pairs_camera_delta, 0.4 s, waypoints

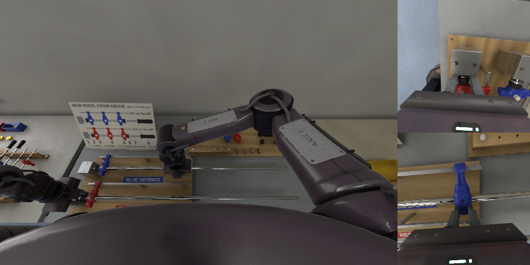R -86 190 633, 0 55 84, 100 -1 1, 19. L -489 275 570, 0 56 83, 0 -83 56, 28. Base. Head 0 56. Camera 712, 0 -56 -83

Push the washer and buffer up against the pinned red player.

R: position x=+0 y=-1 z=-1 rotation rx=+0.4 ry=-0.1 rz=+0.1 grip=-8 | L: position x=+2 y=+0 z=+0 rotation rx=-0.1 ry=+0.2 rz=-0.1 grip=-10 | base forward=+0 left=+0 turn_left=+0.0 | head pan=+0.1 tilt=-0.1
